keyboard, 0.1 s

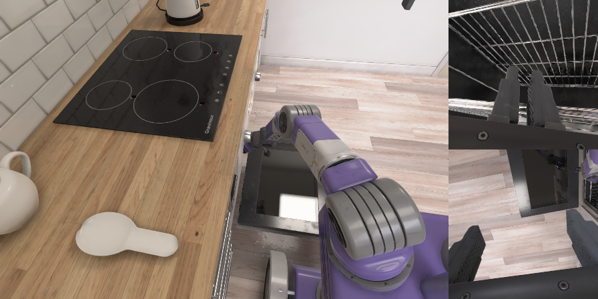R 415 215 523, 0 100 0, -98 0 18, 94. L 29 903 720, -51 75 42, -62 1 -78, 14. Camera 1426, -3 79 61, 100 4 0

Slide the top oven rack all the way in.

L> d1
